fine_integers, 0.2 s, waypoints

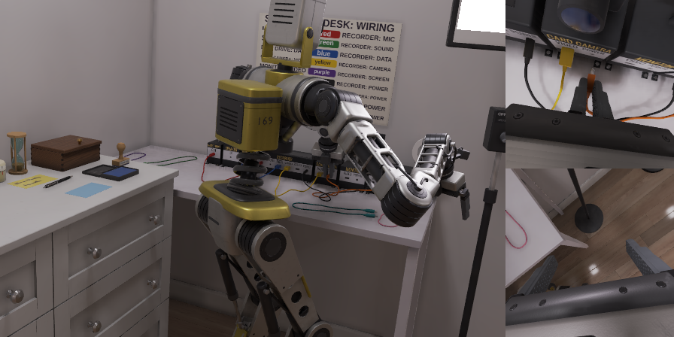R 385 -321 883, 46 8 -88, 17 -99 0, 110. L 479 277 802, 34 24 -91, 58 -82 0, 10. Base. Camera -848 -1244 1346, 53 81 -26, 85 -53 8
38459,-32127,88252,-29953,-2589,-7500,11000,47908,27659,80213,-28098,-8971,-6172,1019,0,0,0

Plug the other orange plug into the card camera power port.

38449,-32127,88239,-29951,-2585,-7495,11000,48364,28230,79383,-28122,-8919,-6186,13,0,2,0
